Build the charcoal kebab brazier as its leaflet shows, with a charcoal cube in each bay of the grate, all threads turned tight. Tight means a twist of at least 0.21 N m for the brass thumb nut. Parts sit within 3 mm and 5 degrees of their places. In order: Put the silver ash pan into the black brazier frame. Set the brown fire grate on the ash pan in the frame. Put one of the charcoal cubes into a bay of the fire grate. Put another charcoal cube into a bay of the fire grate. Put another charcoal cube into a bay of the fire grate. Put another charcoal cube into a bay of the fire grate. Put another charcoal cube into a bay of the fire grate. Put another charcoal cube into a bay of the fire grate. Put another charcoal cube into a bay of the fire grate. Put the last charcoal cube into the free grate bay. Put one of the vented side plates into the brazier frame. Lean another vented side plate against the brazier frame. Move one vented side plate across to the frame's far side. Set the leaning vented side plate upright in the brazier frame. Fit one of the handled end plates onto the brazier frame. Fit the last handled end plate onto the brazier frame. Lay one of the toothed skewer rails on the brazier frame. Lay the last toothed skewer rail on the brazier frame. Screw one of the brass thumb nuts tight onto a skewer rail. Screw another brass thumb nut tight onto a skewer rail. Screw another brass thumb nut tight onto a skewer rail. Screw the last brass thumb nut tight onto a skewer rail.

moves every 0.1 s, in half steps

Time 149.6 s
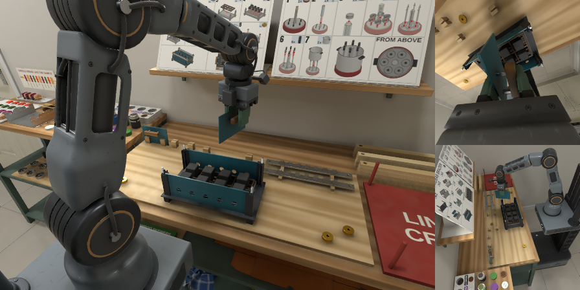C531 R512571405499600502579502439032e462497341

R559492433500464498500
R557504433498464498500
R553516438498468498500
R544532448500476500500
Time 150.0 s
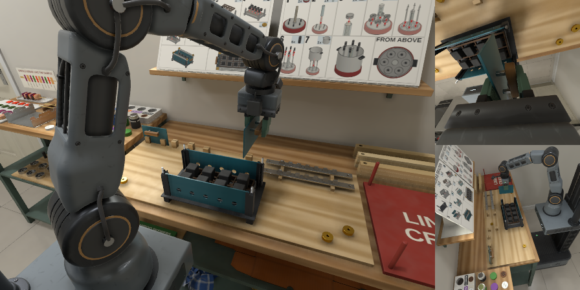C531 R525573391500600501592500460032e464497337

R533550463500484500500
R520568478500490498500
R509574489
R502562496
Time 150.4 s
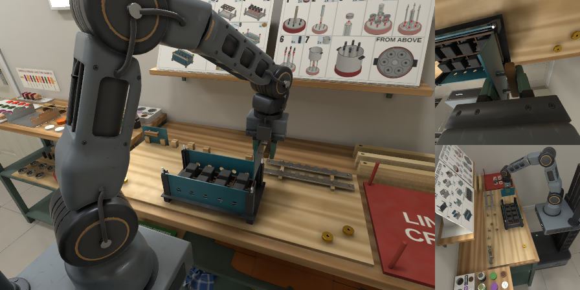C531 R528587387501600501594500466032e468498338

R500542500500500500500
R500518500
hold
hold
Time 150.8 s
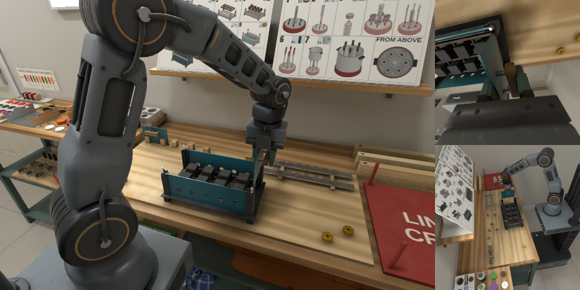C531 R528591387501600501594500466032e470499340

hold
R500510502
R498524500
R498536500
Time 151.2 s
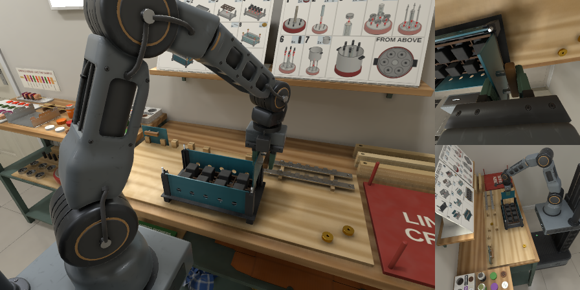C531 R528595387501600501594500466032e471500341

R500544500
R500556500
R500564500
R500562500
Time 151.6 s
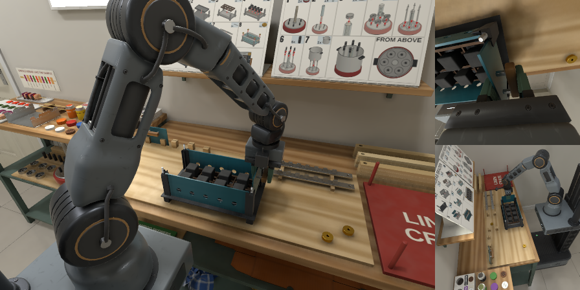C531 R528607387501600501594500466032e476503345

R500552500
R500536500
R500522500
R498510498
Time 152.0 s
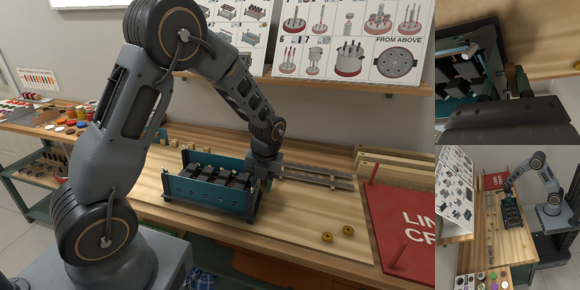C531 R528615387501600501594500466032e480506348

hold
R500498500
hold
R500500500500500500516
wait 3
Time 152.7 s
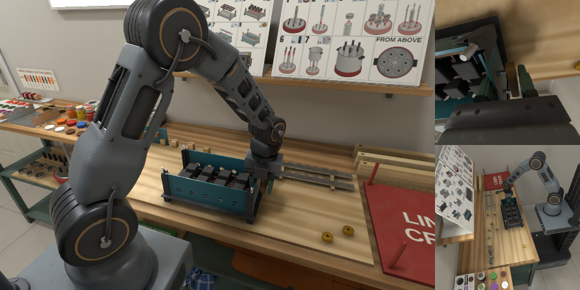C531 R528615387501600501594500466044e480506348

hold
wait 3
R500498500
hold
R500496500
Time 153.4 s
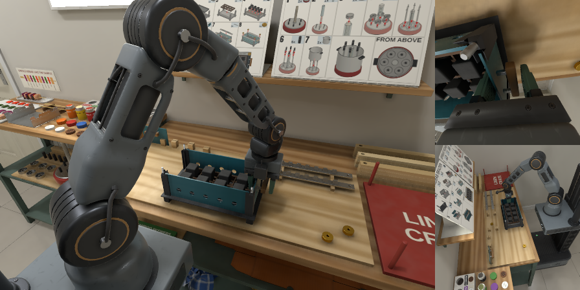C531 R528615387501600501594500466048e480506348

R500480500
R500460500
R496434502
R493420509
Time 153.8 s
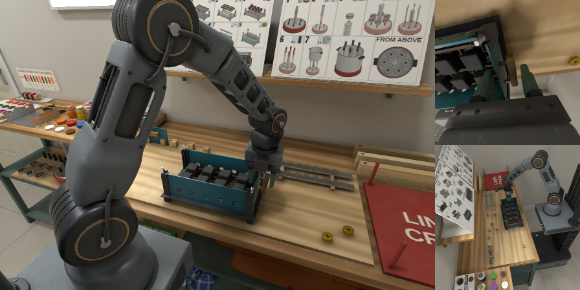C531 R528607387501600501594500466048e476503345

R474430524502496500500
R453452542502492500500
R435476561500486500500
R425492572502480500500
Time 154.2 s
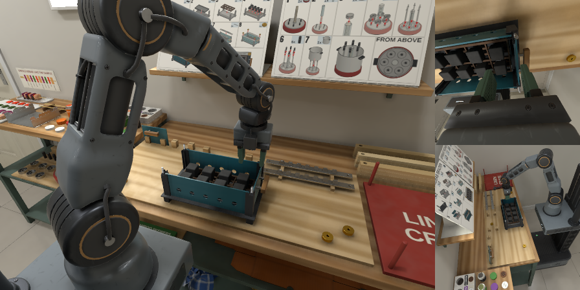C531 R519595395501600502596499471048e468500343

R422502574504474500500
R419504573504468500500
R423504570504464500500
R425504570506462500500
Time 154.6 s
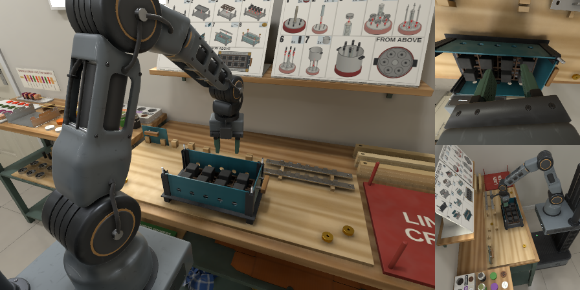C531 R502596411501600504600499493048e464500348

R427504570506462500500
R427504570506462502500
R429504568506462502500
R427504568506462502500
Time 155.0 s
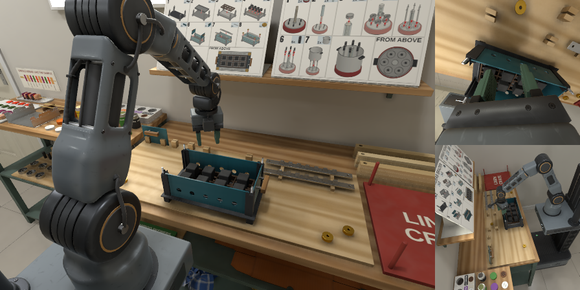C531 R488596423500600508598499518048e460502354

R427504568506462502500
R427504568504462502500
R427502568504462502500
R427502568506462504500
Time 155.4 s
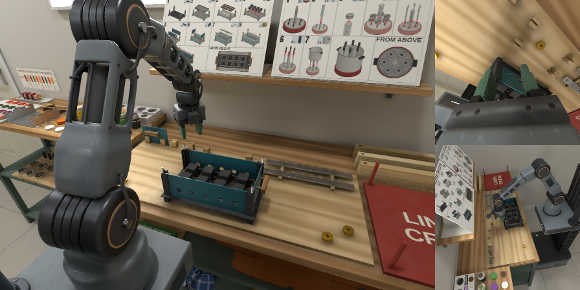C531 R470597440496599511588498548048e456506362

R427502566506462504500
R427504566504462504500
R427504566504464504500
R427504568504464504500
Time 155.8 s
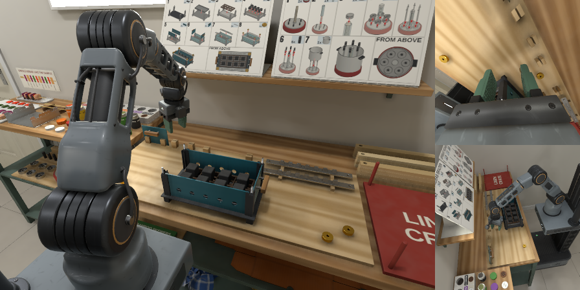C531 R456598452491599512573498568048e452512371

R427502568504462504500
R427502566504462504500
R425504566504464506500
R423506568504466506500
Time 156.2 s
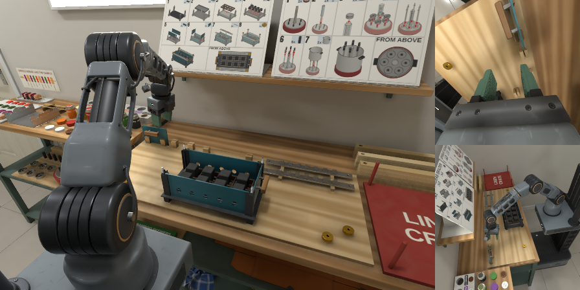C531 R438598468484598511549498587048e446522382

R427516568502472504500
R433528561502480502500
R453536542502488502500
R476536522
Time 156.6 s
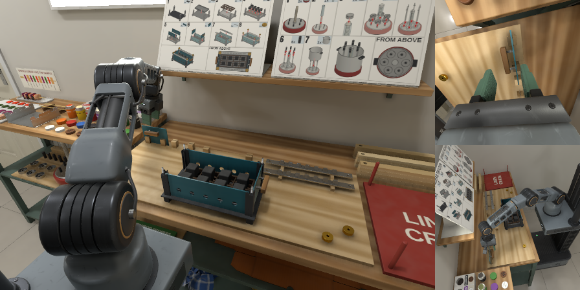C531 R425603479481598510535498594048e441539392

R493522509
hold
hold
R502498500500500500500
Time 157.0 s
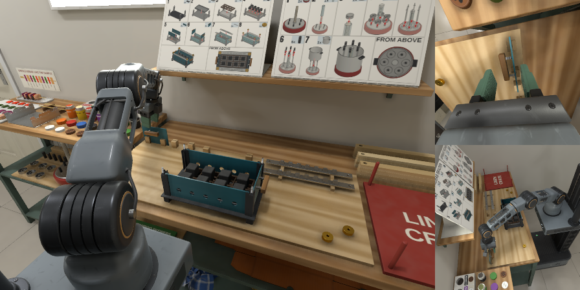C531 R423607481481598510534497594048e440542393

hold
hold
R500516500
R500536500
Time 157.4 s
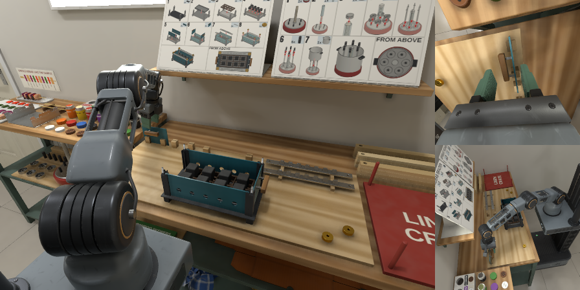C531 R423609481481598510534497594048e440542393

R500552500
R500554500
R500546498
R500532500
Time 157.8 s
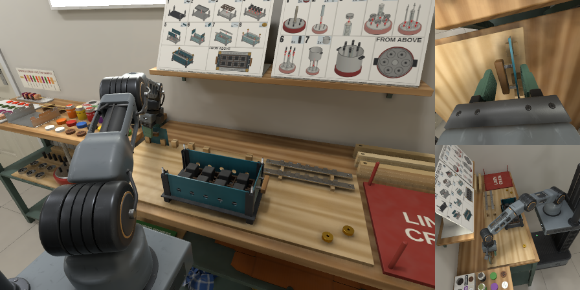C531 R423619481481598510534497594048e440546395

R500518500
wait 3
R500498500500500500473
hold
hold
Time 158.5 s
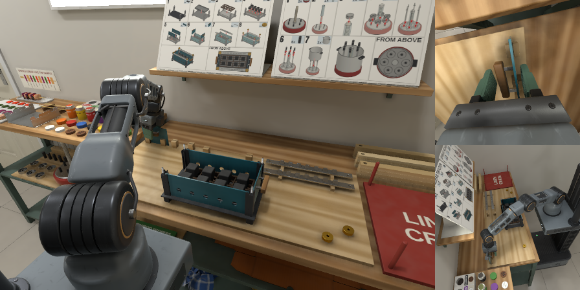C531 R423620481481598510534497594048e440547395

hold
hold
hold
hold
hold
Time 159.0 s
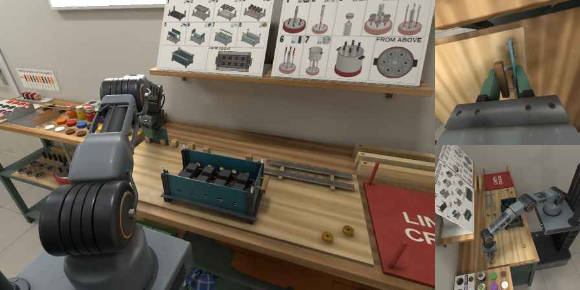C531 R423620481481598510534497594032e440547395

hold
hold
R500492498
R500474500
R502448498
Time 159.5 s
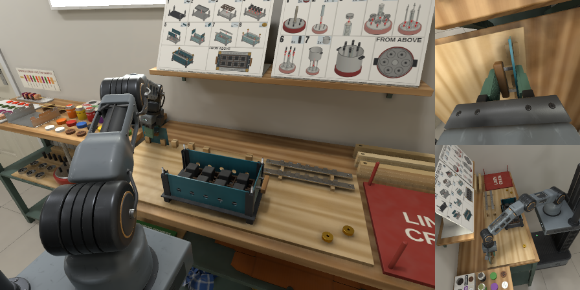C531 R423620481481598510534497594031e440546395

R502422496
R507412487500506500500
R514408471500516500500
R523418456500524500500
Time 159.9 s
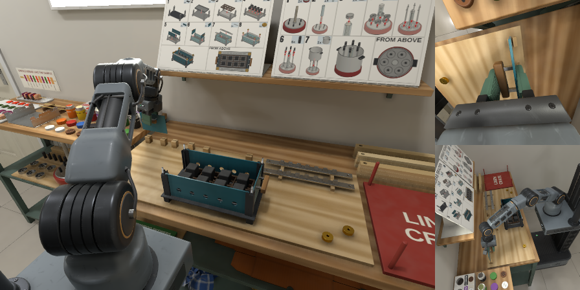C531 R424601478481598511539497592031e441535390

R526434446500532500500
R527452442500536500500
R528462444498538500500
R528470446498538500500
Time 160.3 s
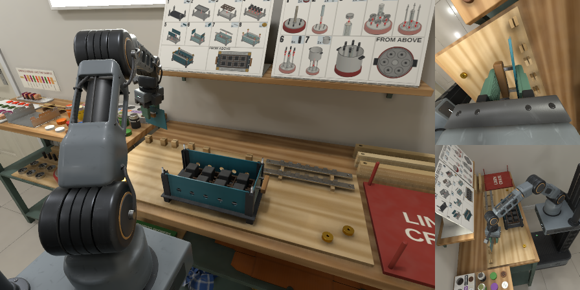C531 R430590467484598515561498579031e443518378

R528474446498540500500
R528476444500540500500
R530476443500538500500
R530478443500538500500
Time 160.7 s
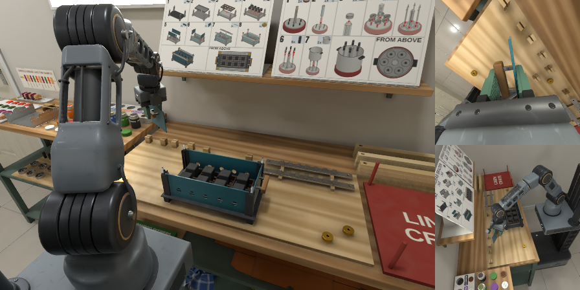C531 R435586456488598519579498561031e445507366

R527476442498538500500
R527476442498538500500
R530476443500540500500
R530478443500540502500
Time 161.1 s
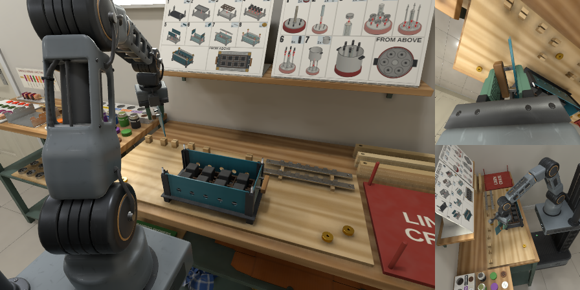C531 R442581443494598521595499532031e446500353

R527478442500538502500
R528478444498538500500
R530478443498538500500
R529480441500538500500
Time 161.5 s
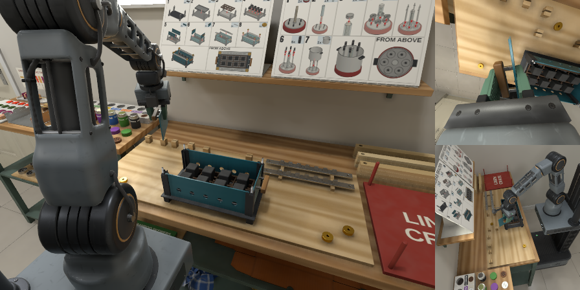C531 R449576431499598522600500504031e447496341

R529486440500538500500
R529496440500538500500
R529510441498536500500
R526528450498530500500
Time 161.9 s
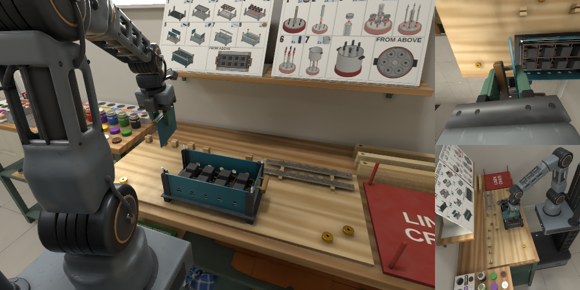C531 R455576418505598521597501476031e447494329

R517550463500520500500
R508558479500512500500
R503554492
R502538498
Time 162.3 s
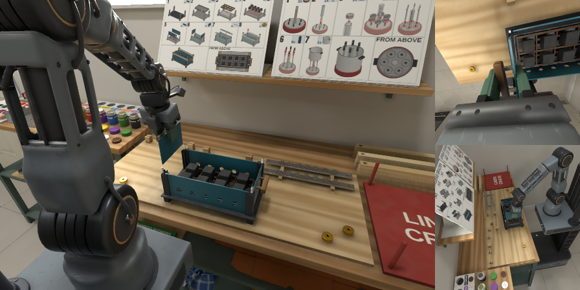C531 R458587412507598520594501466031e447494330

hold
hold
hold
R500498500
R500500500
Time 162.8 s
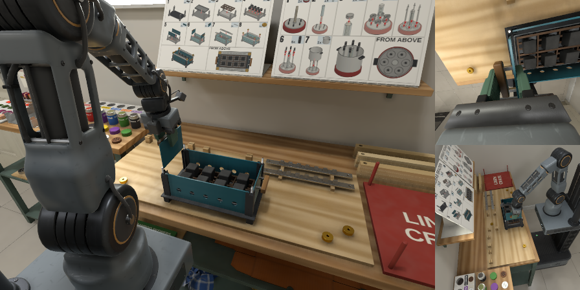C531 R458589412507598520594501466031e448494332

R500510500
R500522502
R500534502
R500544500
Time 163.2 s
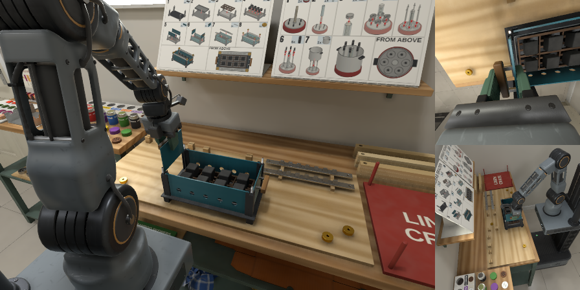C531 R458594413507598520594500466032e448495335

R500556500
R500566500
R500562500
R500552498
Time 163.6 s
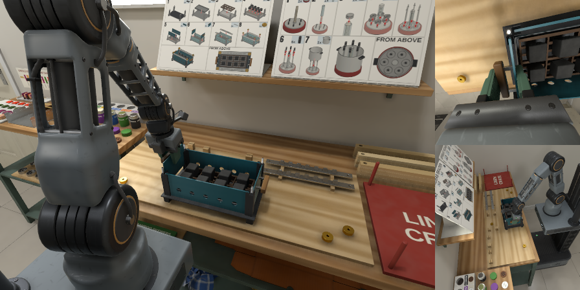C531 R458606413507598520594501466031e449497345

R500536498
R500524500
R500510500
hold
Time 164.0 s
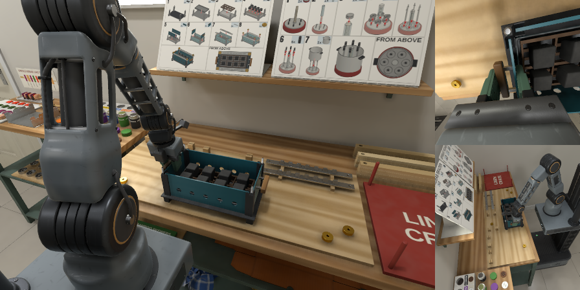C531 R458613413507598520594501466032e449499349

hold
R500500500500500500513
hold
hold
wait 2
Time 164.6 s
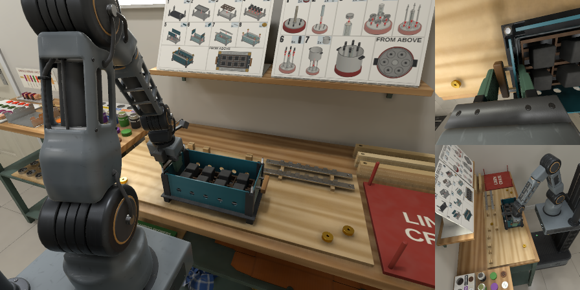C531 R458613413507598520594501466043e449499349

hold
hold
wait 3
R500496500
R500478500
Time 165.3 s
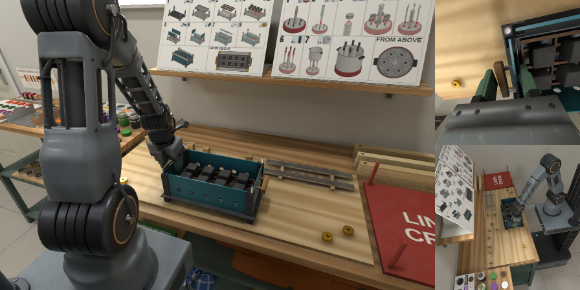C531 R458613413507598520594501466045e449499349

R500456500
R504432500500498500500
R510418501498496500500
R524420502496492500500
